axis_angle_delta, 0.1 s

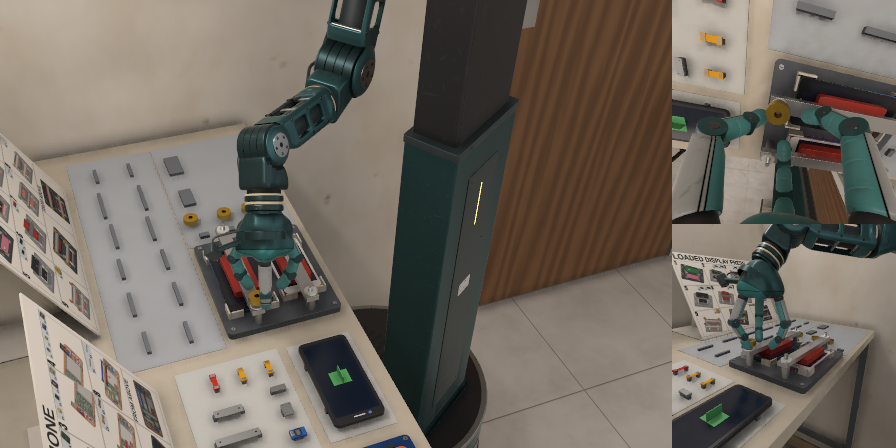R -10 430 71, 0 0 -100, 63 -78 0, 44, tips 0 -30 152, 28 16 153, -25 15 152. Base. Camera -661 1200 1030, 43 -64 -63, -82 -58 3

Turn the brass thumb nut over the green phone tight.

position: 2.3 2.8 -0.1; rotation: -0.09 0.00 1.00 2.1; gripper: 4.3; thumb: 0.0 0.1 0.0; index: -0.2 -0.1 0.0; middle: 0.0 0.0 0.0
base: 0.0 0.0 0.1
